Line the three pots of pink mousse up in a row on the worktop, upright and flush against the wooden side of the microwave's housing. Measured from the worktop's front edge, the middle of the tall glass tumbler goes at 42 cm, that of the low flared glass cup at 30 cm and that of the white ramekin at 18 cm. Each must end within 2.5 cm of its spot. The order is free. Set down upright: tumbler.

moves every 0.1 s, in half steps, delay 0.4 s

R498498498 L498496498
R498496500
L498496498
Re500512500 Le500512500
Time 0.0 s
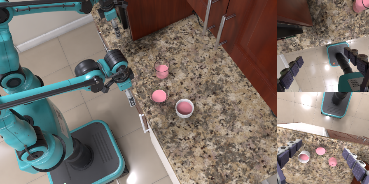C564 R462756370500600500457500590116e377657319 L442765464500600500543500410116e359663412

Re496520497 L498496500e496518497
Re493528494 Le493526496
Re491534494 Le491530494
Re489538494 Le489534494
Re489544494 Le489540494
R498496498e489548494 Le487544491
Re489552494 Le487548491
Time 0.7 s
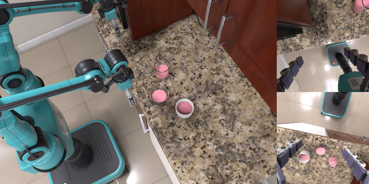C564 R462756370500600500457500590116e375661318 L442765464500600500543500410116e357666411

Re489554494 Le487550491
Re491556494 Le489552494
Re493556494 Le489552494
Re495556497 L498496498e491552494
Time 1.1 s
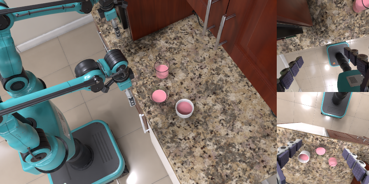C564 R462756370500600500457500590116e373668317 L442765464500600500543500410116e355673410

Re495556497 Le493552494
Re496556497 Le493554496
Re496556497 Le495554497
Re498556500 Le496554497
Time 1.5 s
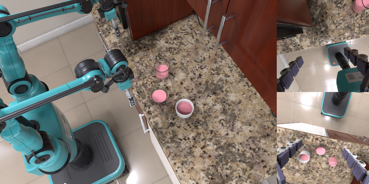C564 R462756370500600500457500590116e371677316 L442765464500600500543500410116e353681409

Re500554500 Le496552497
Re502548500 L498498500e498546500
Re502540500 Le500540500
R498500500e504530503 Le500530500
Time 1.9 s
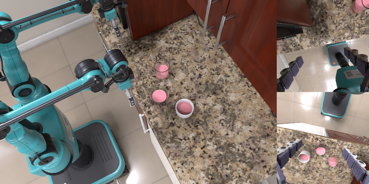C564 R462756370500600500457500590116e370686315 L442765464500600500543500410116e352689408

Re504522503
L498500498
hold
R498498498
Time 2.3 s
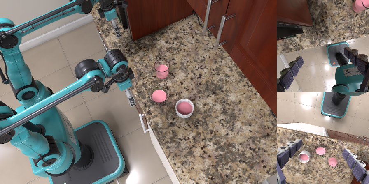C564 R462756370500600500457500590116e370691315 L442765464500600500543500410116e351695407

hold
hold
R509506508504506503500
R520514520509512506500
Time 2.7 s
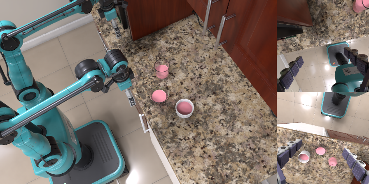C564 R462756370500600500457500590116e370694315 L442765464500600500543500410116e351697407

R536524536516522513500 L498496500
R548532546523530519500
R555536552527540526500
R556538554531546531500
R554536554531548537500
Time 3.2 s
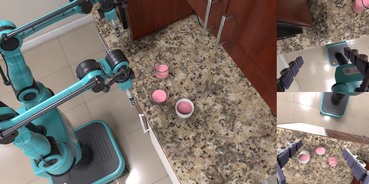C564 R464758372498600502460497592116e374694317 L442765464500600500543500410116e351697407

R553534552531548539500
R551532551528548542500
R549530549528548544500
R548530546525546548500
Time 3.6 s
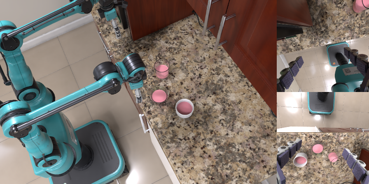C564 R472764381486597518482479596116e387696322 L442765464500600500543500410116e351697407

R546528546525544550500
R546528544522540553500
R546528546519538555500
R548528546519536557500
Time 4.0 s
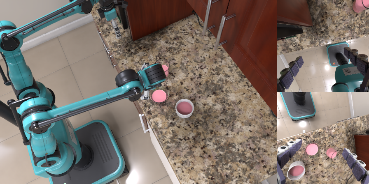C564 R480769388473589536510466593116e398699325 L442765464500600500543500410116e351697407

R547530548517534558500
R549530549516532560500
R551532549514530562500
R553534552514526560500
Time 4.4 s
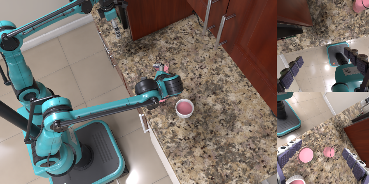C564 R488774396459572556545463581116e416709329 L442765464500600500543500410116e351697407

R555534552513522558500
R553532550510518551500
R548528544507514544500
R540524537505510534500
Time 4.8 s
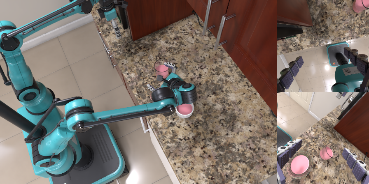C564 R497780405449551569569476568116e431722332 L442765464500600500543500410116e351697407

R529518528505506524500
R517510518
R508502510503502507500
R501498504
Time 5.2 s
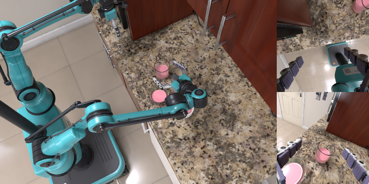C564 R505785412445532577580494560116e443738335 L442765464500600500543500410116e351697407

hold
hold
hold
hold
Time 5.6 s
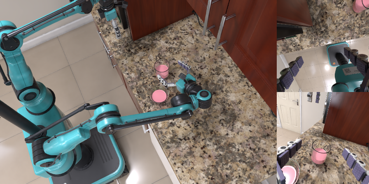C564 R509787415443526578581500559116e445744336 L442765464500600500543500410116e351697407

hold
R496494497
hold
hold
R496496499
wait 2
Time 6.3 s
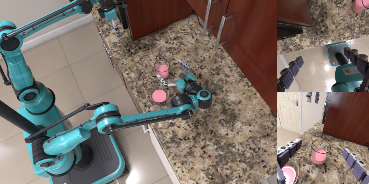C564 R509787416444526578581500558116e445744336 L442765464500600500543500410116e351697407

R493508507
R487524516500500500493
R478544528
R470560535500500500485
R468564536
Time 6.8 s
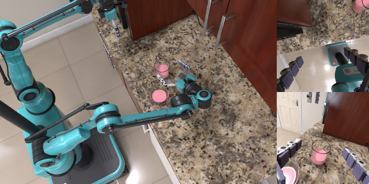C564 R508787416444526578581500558116e445743336 L442765464500600500543500410116e351697407

R471560533
R476546528
R482534521
R489518512
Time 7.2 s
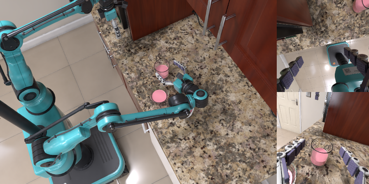C564 R505794420444526578581500558101e445745338 L442765464500600500543500410116e351697407

hold
hold
R498498500500500500464
hold
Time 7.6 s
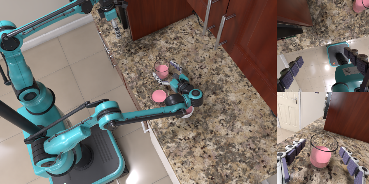C564 R502803425444526579581500558101e445747341 L442765464500600500543500410116e351697407

hold
hold
hold
hold
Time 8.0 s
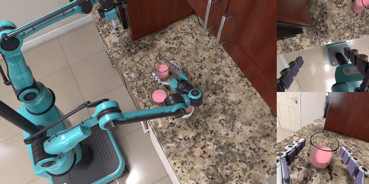C564 R502803425444526578581500558098e445747342 L442765464500600500543500410116e351697407

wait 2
R498484498
R500468502
R505450515500502498500
R513440537500506500500
R527446569500516500500
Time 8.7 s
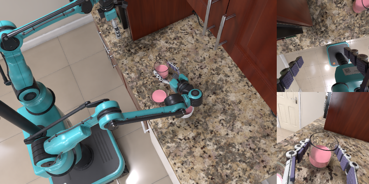C564 R502803425444526578581500558077e445748342 L442765464500600500543500410116e351697407

R540460596500528500500
R549476612502538500500
R552488617502544500500
R550496614502548500500
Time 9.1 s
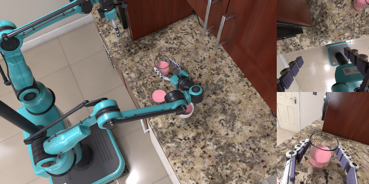C564 R504796430446527580583500556077e444745343 L442765464500600500543500410116e351697407

R549500610500550500500
R548502606500550500500
R546502603500550500500
R548502604502550500500
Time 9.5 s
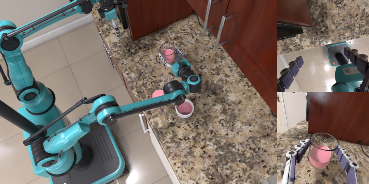C564 R511793445461526588591500541077e443746347 L442765464500600500543500410116e351697407

R548504608502550500500
R546506613502548498500
R543508619500546498500
R533512619500540500500
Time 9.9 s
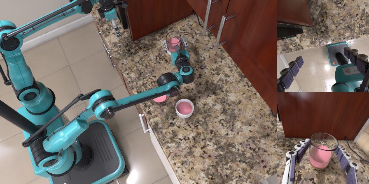C564 R520795465488527596599500512077e439745354 L442765464500600500543500410116e351697407

R522516615500532500500
R505518597502520500500
R490520578
R483518556
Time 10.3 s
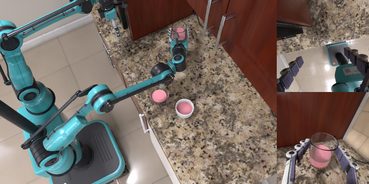C564 R527797484512527596599500488077e436751363 L442765464500600500543500410116e351697407

R482514537
R487506522
hold
hold
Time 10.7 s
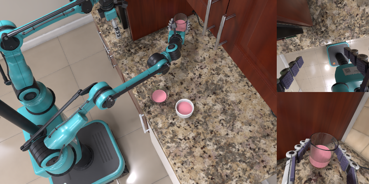C564 R528800497520527594598500479077e435759369 L442765464500600500543500410116e351697407

hold
hold
hold
hold
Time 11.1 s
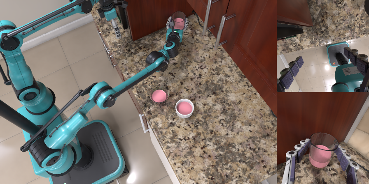C564 R526802501520526594598500479077e434764371 L442765464500600500543500410116e351697407

R499494494
hold
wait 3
R498494498
R496496501
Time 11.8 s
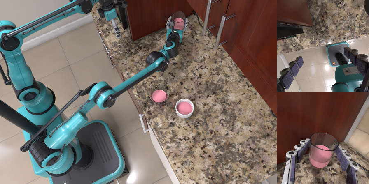C564 R526802501520526594598500479077e434764371 L442765464500600500543500410116e351697407

R495496503
R495498505
R495496505
R495496505
R495494505
R497494495
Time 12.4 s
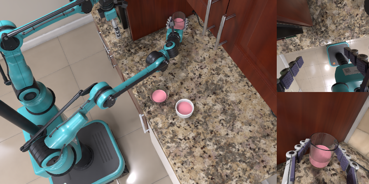C564 R526802502520526594598500479077e434765372 L442765464500600500543500410116e351697407

hold
hold
R499494496
hold
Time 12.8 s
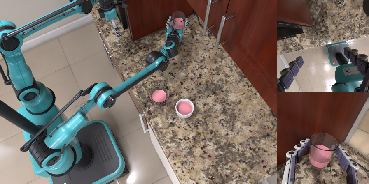C564 R526802502520526594598500479077e434766372 L442765464500600500543500410116e351697407

R498494498
hold
R498498498
R498502498500500500511
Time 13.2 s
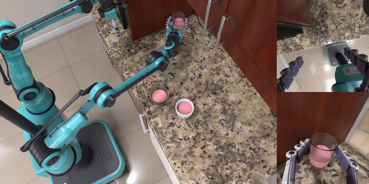C564 R526802502520526594598500479077e434766372 L442765464500600500543500410116e351697407

hold
hold
hold
hold
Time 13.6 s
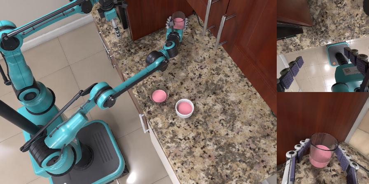C564 R526803502520526594598500479077e434766372 L442765464500600500543500410116e351697407

R499498496
hold
hold
hold
R496484489
